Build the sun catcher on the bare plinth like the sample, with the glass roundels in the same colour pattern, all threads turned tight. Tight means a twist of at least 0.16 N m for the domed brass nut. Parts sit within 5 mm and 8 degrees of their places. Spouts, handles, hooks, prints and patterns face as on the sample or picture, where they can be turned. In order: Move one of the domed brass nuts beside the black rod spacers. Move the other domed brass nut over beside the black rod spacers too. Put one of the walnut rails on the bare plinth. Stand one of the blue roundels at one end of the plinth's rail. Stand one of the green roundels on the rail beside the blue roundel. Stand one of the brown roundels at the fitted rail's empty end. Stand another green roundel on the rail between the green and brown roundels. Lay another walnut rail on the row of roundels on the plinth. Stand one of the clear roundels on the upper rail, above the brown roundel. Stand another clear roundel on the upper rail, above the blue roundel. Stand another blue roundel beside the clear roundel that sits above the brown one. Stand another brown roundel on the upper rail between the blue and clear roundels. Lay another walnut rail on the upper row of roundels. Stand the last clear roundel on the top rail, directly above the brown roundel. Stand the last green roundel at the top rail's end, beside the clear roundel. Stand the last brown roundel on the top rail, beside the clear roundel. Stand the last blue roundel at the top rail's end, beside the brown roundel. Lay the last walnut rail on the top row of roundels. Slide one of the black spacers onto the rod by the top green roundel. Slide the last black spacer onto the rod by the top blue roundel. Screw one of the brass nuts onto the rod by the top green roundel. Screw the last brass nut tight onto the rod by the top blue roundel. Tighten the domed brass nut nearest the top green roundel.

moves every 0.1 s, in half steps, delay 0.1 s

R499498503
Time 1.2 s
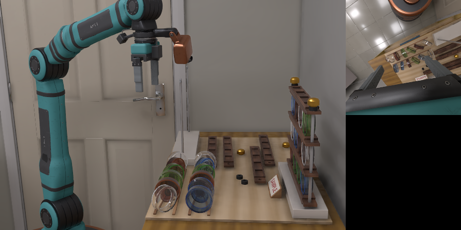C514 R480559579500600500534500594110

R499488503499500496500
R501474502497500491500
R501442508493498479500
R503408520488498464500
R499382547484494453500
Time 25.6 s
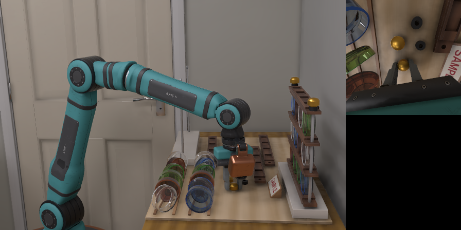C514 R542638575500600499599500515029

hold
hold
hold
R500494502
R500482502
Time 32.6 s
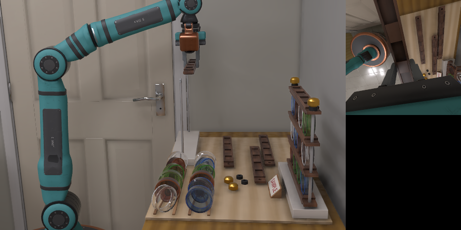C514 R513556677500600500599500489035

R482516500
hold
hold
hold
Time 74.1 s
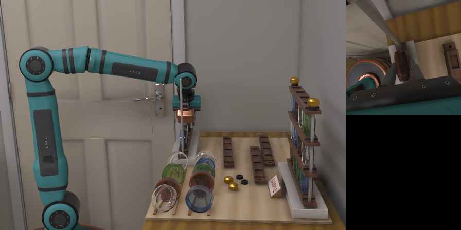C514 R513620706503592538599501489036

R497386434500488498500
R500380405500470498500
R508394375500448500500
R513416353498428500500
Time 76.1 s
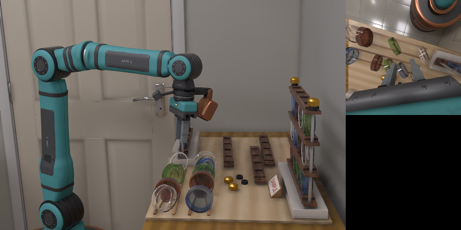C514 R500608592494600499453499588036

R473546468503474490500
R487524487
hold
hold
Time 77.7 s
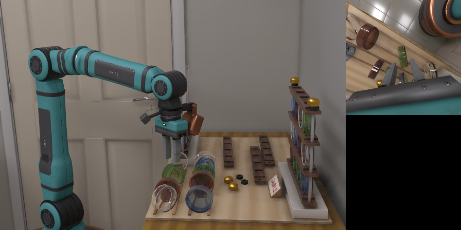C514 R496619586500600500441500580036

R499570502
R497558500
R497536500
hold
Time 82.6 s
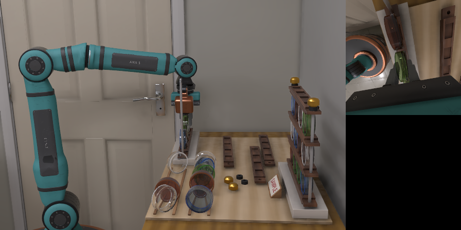C514 R511617687500600500599500489022

hold
R498504500
R498512500
R498520500
R498520500
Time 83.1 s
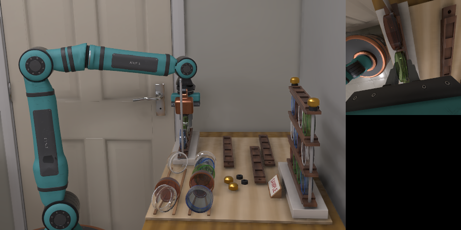C514 R511618687500600500599500489022

R498516500
R498512500
hold
hold
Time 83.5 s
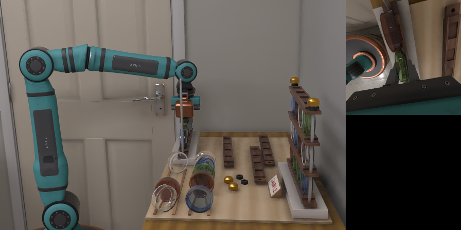C514 R511621687500600500599500489022

hold
hold
R498498498500500500519
hold
hold
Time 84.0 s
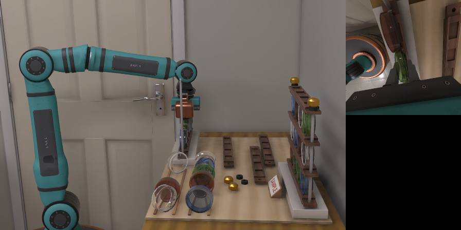C514 R511621687500600500599500489041

hold
R498490500
R498478500
R498450500
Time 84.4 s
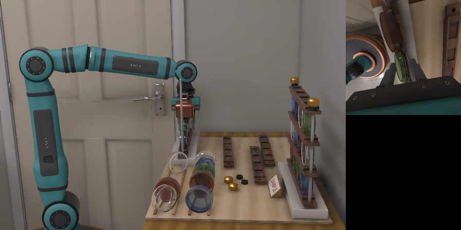C514 R511620687500600500599500489041

R498418500
R500396498
R503390494
R524410481
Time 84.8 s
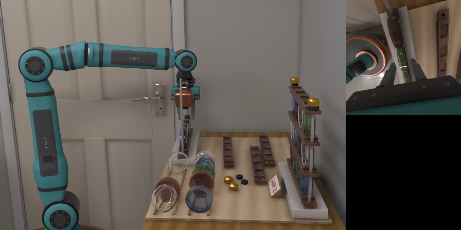C514 R511606687500600500599500489041

R550444464
R583482449
R608516436
R623544430
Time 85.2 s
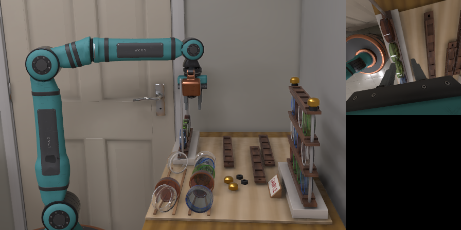C514 R523600680500600501599500489041

R625564430
R618578435
R602584443
R578576455498500498500
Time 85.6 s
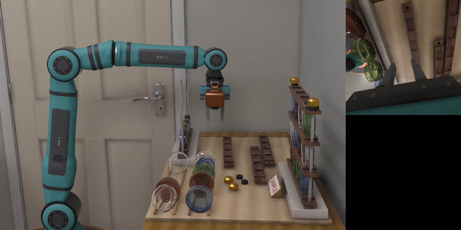C514 R543612669499600501599501489041

R549562471
R524542483
hold
hold
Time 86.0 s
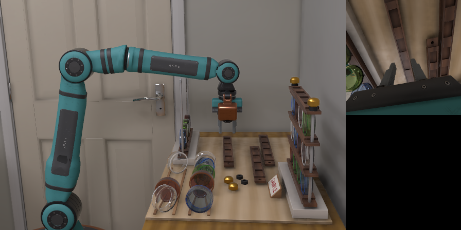C514 R549621666500600500599500489041

hold
hold
R498508500
R498522500
R498544500
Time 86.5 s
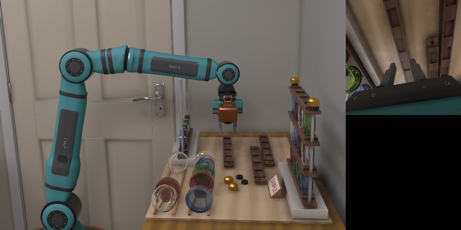C514 R549622666500600500599500489041

R498562498
R498568498
R498564498
R498552500
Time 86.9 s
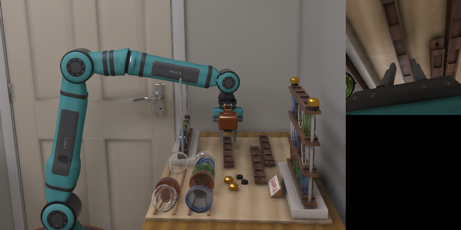C514 R549632665500600500599500489041

R498540500
R498524500
hold
hold
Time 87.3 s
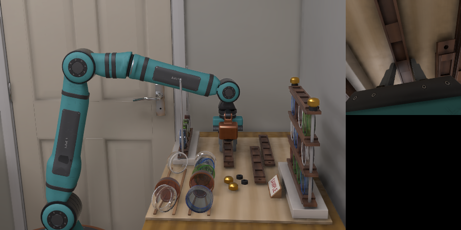C514 R549638666500600500599500489041

hold
hold
R498496498500500500460
hold
hold
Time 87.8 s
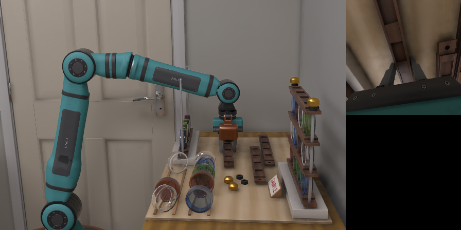C514 R549638666500600500599500489034

hold
R496488500
R496472500
R492442501
R486404503
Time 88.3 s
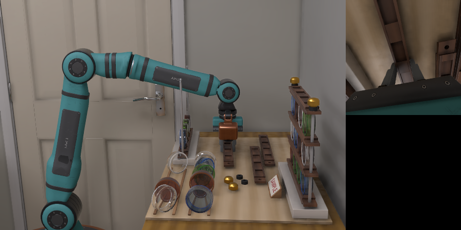C514 R549636666500600500599500489035

R477368507
R463344510
R453332513
R447328514
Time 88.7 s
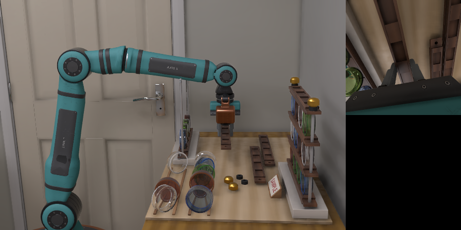C514 R546616667500600500599500489035

R441330516
R437330517
R432334520
R428336522
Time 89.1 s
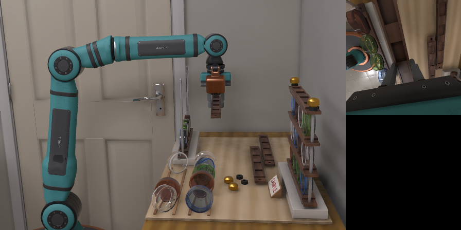C514 R536589670500600500599500489035

R416344525
R405354528
R397380529
R398412527
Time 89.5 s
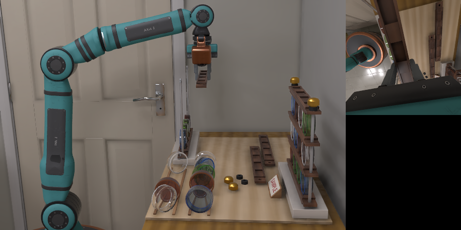C514 R523564674500600500599500489035

R418456521
R447494512
R473514507
hold
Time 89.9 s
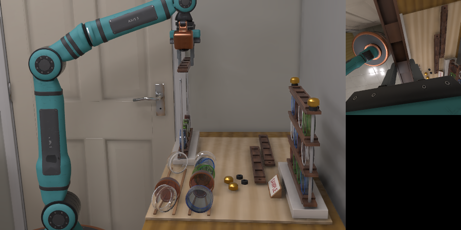C514 R511556677500600500599500489035

hold
hold
hold
hold
R498502498
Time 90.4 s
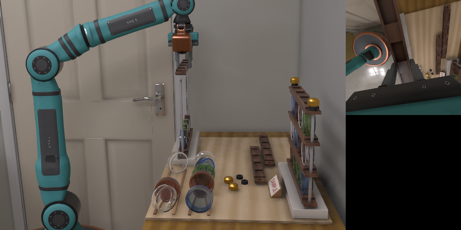C514 R510558677500600500599500489035

R498506498
R496512498
R496516500
R496518500
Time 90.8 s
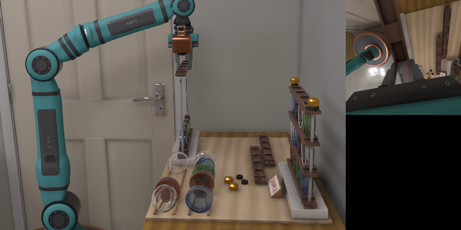C514 R510560677500600500599500489035

R498518500
R498518498
R498518498
R498514498
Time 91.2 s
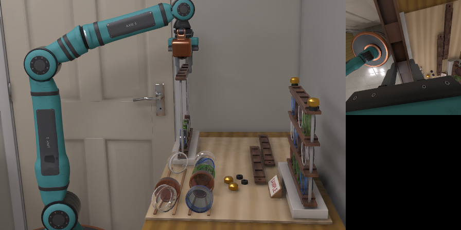C514 R510564677500600500599500489035

R498512500
R498510500
R498508500
hold
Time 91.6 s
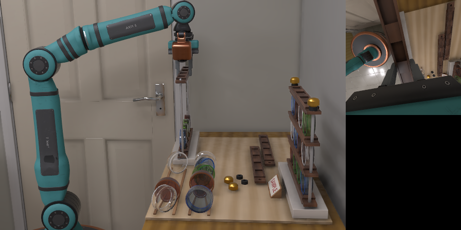C514 R510566677500600500599500489035

hold
hold
R496512500
R496528500
R498550500
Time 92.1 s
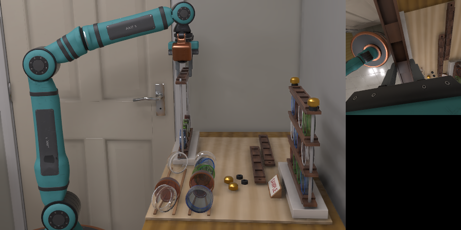C514 R510567677500600500599500489035

R498564498
R498572498
R496576498
R496576500
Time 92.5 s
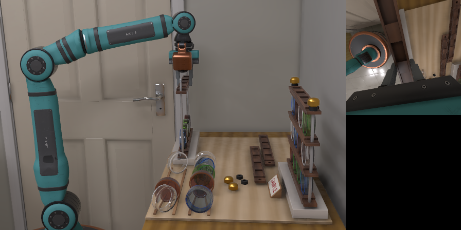C514 R510578677500600500599500489035

R498576500
R498576500
R498578500
R496578500
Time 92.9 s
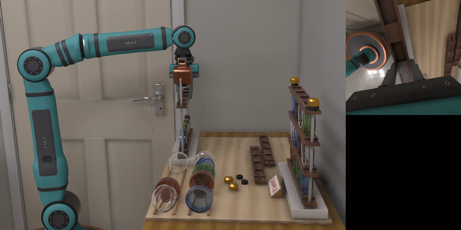C514 R510591677500600500599500489035

R498576500
R498572498
R498564498
R496552498
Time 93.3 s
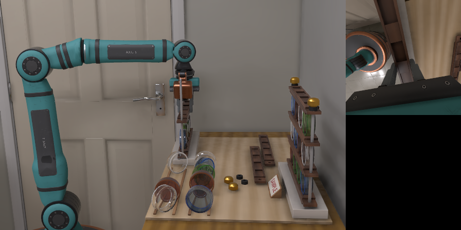C514 R510604677500600500599500489035

R496536500
R498526500
R498518500
R498512500
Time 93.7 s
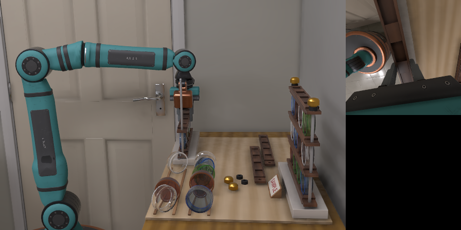C514 R510611677500600500599500489035

hold
R498506500500500500500
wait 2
R498504500500500500510
R498502500500500500508
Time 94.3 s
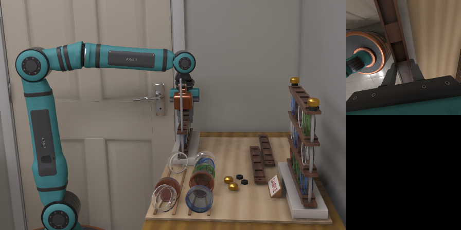C514 R510611677500600500599500489036

R498496500
R498488498
R498474498
R496456496
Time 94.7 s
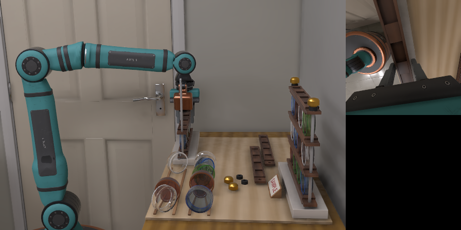C514 R510611677500600500599500489043

R480430484502506500500
R460410466504514500500
R433404439508526497500
R412408417510536497500
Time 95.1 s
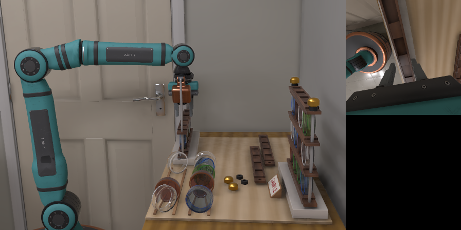C514 R507600674500600501599500485043

R402418401511542496500
R404426393510548498500
R416436383510552497500
R436448372508556497500
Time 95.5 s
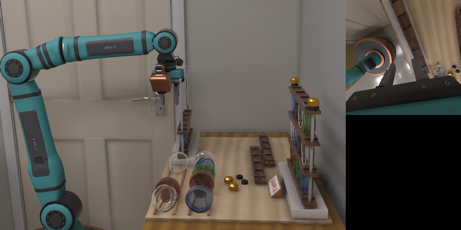C514 R492587659504600507593500462043

R470470362505558498500
R506494355503560498500
R543526356502558499500
R565556366500554500500
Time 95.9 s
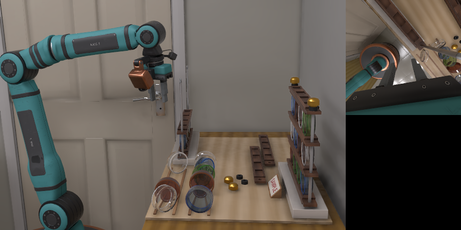C514 R487582637508599510575500434043

R570590387500544500500
R562616411499534499500
R542632444498522499500
R522634469
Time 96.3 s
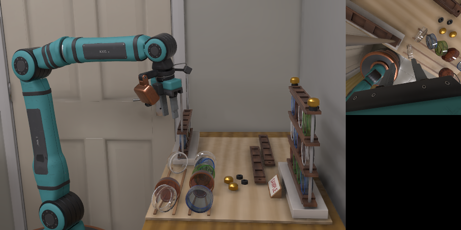C514 R498597619510599508557501418043

R508610488
R502578497
R500542500
hold
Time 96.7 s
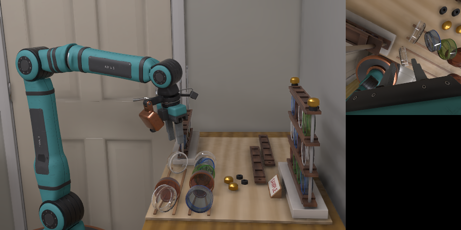C514 R500614616511599507555500416043

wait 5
R499498502
hold
hold
R498516503500502500493
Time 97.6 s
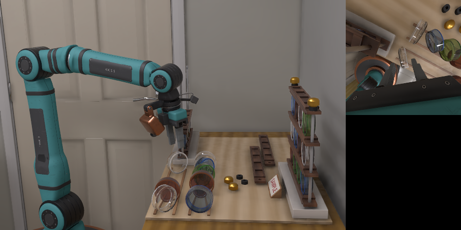C514 R500615616511599507555500416043

R498536503
R498562503
R499576502500502500500
R499574502
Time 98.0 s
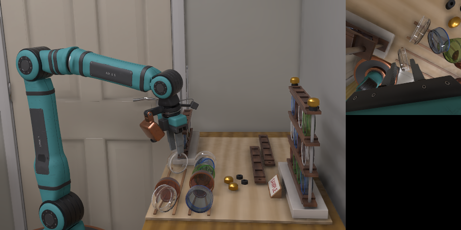C514 R500624616511599507554500416036

R499560502
R499536502
R499516502
hold
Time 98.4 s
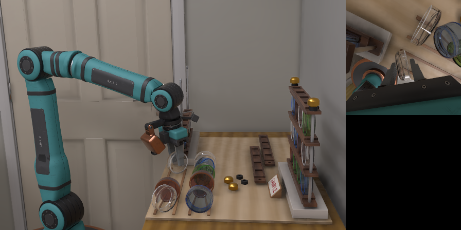C514 R500632617511599507553500415036

R497500501
hold
hold
R499498502500500500464
hold
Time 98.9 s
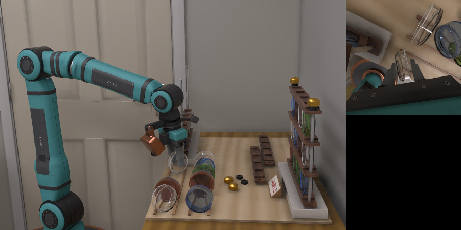C514 R500632617511599507553500415035

hold
hold
R498488499
R498472499
R497440501
